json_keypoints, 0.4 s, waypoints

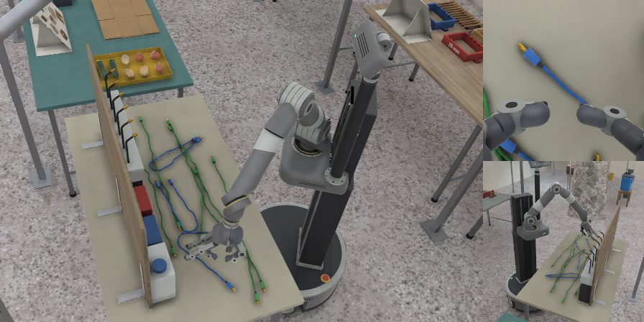R 325 554 893, 8 26 -96, 99 12 12, 27, tips 0 -26 158, 30 125 157, 0 24 160, -30 123 159. Base. Camera 231 1498 2454, 5 -68 -73, -98 -17 9
{"arm": {"points": [314.7, 523.0, 1008.1, 301.7, 551.1, 889.9, 347.8, 556.9, 895.4], "thumb": [0.0, -26.3, 157.7], "index": [30.3, 124.7, 156.8], "middle": [0.0, 23.9, 160.2], "ring": [-30.3, 122.9, 158.7]}, "base": [0.0, 0.0, 0.000]}

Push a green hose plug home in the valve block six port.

{"arm": {"points": [351.7, 417.5, 1031.7, 353.0, 454.1, 915.0, 397.1, 439.0, 920.2], "thumb": [0.0, -26.2, 157.8], "index": [30.3, 124.2, 157.4], "middle": [0.0, 23.5, 160.7], "ring": [-30.3, 125.2, 156.7]}}
